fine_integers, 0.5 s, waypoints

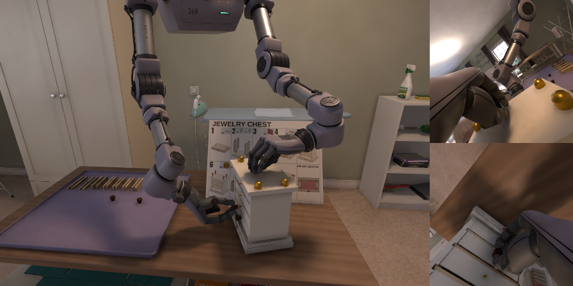R 433 -114 905, 28 96 0, 0 0 -100, 10, tips 15 34 124, 22 60 125, 5 59 125, -12 43 56, -28 41 50. L 453 -45 1027, -16 -56 -82, 23 78 -58, 0, tips 16 -42 122, 21 -56 126, 5 -56 125, -12 -56 122, -30 -58 110. Base. Camera 953 -409 1329, -85 40 -35, 44 90 -2
43287,-11358,90525,-15579,2194,-2189,1030,1461,3388,12413,2158,5978,12508,500,5858,12534,-1181,4318,5564,-2786,4065,5040,45340,-4549,102734,-4159,-28835,9205,0,1637,-4183,12242,2123,-5624,12564,500,-5609,12499,-1155,-5591,12192,-3027,-5760,10970,0,0,0

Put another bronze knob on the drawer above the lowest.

43424,-10526,90475,-15586,2208,-2182,0,1597,4404,12133,2161,5412,12322,500,5427,12316,-1161,4327,5566,-2765,4073,5033,45144,-4537,102198,-4130,-28878,9142,2852,929,-1304,12671,2110,-5559,12477,500,-5626,12504,-1199,-5581,12195,-3011,-5809,10971,5,-3,1
